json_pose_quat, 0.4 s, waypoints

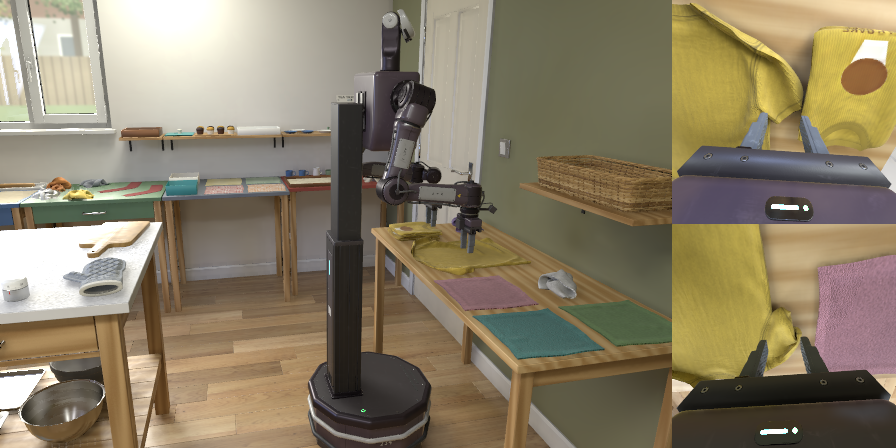R 312 -179 98, 0 0 -100, 0 -100 0, 45. L 320 184 97, 0 0 -100, 0 100 0, 45. Base. Camera -531 -1784 676, 20 94 -27, 98 -21 0
{"right": {"position": [0.312, -0.179, 0.098], "rotation": [0.002, -1.000, -0.002, -0.002], "gripper": 0.045}, "left": {"position": [0.320, 0.184, 0.097], "rotation": [0.002, 0.002, -1.000, 0.001], "gripper": 0.045}, "base": [0.000, 0.000, 0.000]}

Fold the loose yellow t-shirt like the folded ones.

{"left": {"position": [0.327, 0.183, 0.056], "rotation": [0.002, -0.216, -0.976, 0.000]}}
